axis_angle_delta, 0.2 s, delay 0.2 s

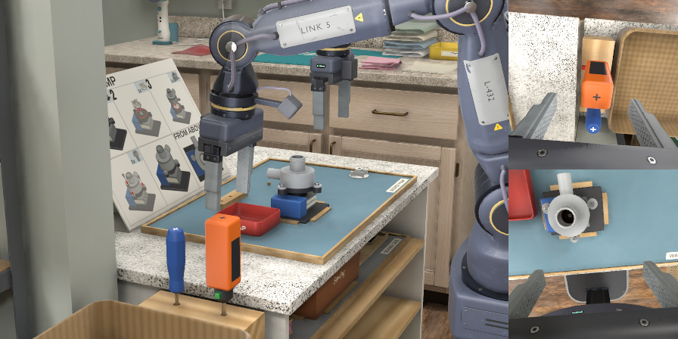R 446 -15 199, 0 0 -100, 0 -100 0, 110. L 426 431 175, 8 -1 -100, 0 100 -1, 80. Base. Camera -157 1469 546, 44 -85 -27, -89 -46 -1

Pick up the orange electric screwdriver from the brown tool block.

right position: 0.0 0.0 0.0
left position: 0.3 0.4 -0.3; rotation: 0.37 -0.92 0.12 0.5
base: 0.0 0.0 0.0
